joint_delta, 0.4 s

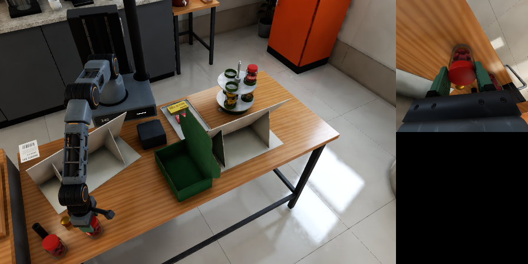R joints 14 69 53 -1 59 94, 651 -145 891, -1 -1 -100, 95 -30 0, 51. Torso joints 580. Base. Camera 1212 97 1864, -66 20 -73, 28 96 0

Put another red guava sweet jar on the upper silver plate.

R502458517506525480490 B500500500
